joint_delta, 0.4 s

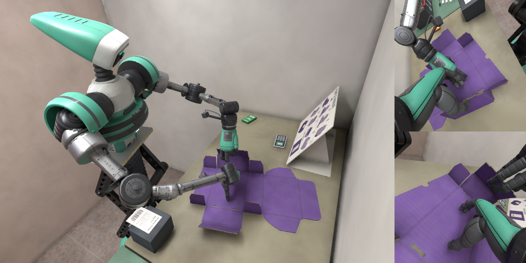R joints 52 20 -69 67 90 -65 -72, 458 6 17, 2 2 -100, -24 97 1, 86, tips 15 -4 124, 24 97 125, 6 98 125, -10 40 66, -22 39 60. L joints 52 35 -56 98 68 -89 -34, 436 111 133, -2 37 -93, -8 93 37, 42, tips 15 -14 124, 24 -71 125, 6 -71 126, -10 -41 63, -22 -40 56. Torso joints 383. Base. Camera 621 -675 792, -31 78 -55, 95 31 -10

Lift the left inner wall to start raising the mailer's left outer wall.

R502491488486486499507498t500501500i500500500m500498502r500500500l501500500 L531479508499513466521493t500492500i501500500m500500500r500500503l500500503 B500500500
